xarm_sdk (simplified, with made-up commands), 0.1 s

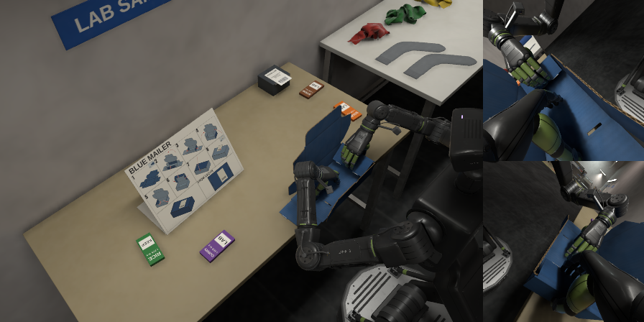R 423 -94 901, 0 2 -100, -3 100 2, 55, tips 15 12 124, 21 82 126, 4 82 125, -12 80 122, -27 82 109. L 434 74 865, 1 -3 -100, 9 99 -3, 96, tips 15 12 122, 21 -106 124, 4 -107 125, -13 -107 121, -28 -105 102. Base. Camera -117 914 2186, 51 -40 -76, -68 -73 -7
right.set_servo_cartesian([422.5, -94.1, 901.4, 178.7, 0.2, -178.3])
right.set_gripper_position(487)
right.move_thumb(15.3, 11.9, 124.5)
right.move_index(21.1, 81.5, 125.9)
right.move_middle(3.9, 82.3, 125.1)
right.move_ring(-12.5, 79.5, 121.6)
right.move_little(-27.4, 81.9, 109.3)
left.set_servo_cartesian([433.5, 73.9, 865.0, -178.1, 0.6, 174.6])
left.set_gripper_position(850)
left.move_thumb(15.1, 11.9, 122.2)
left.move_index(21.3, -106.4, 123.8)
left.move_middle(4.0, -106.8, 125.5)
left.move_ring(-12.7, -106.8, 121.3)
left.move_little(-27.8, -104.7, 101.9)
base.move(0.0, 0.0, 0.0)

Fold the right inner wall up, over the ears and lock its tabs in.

right.set_servo_cartesian([423.1, -95.5, 897.8, 179.4, 0.1, -178.3])
right.set_gripper_position(347)
right.move_thumb(15.3, 18.9, 124.5)
right.move_index(21.1, 79.5, 125.9)
right.move_middle(3.9, 80.9, 124.8)
right.move_ring(-12.5, 77.7, 121.6)
right.move_little(-27.4, 79.1, 109.2)
left.set_servo_cartesian([433.2, 76.0, 851.1, -178.6, -0.2, 175.2])
left.set_gripper_position(787)
left.move_thumb(17.3, 8.6, 123.1)
left.move_index(21.2, -106.2, 123.8)
left.move_middle(2.0, -100.8, 126.5)
left.move_ring(-12.6, -106.7, 121.3)
left.move_little(-28.5, -105.8, 101.5)
base.move(0.0, -0.1, 0.0)
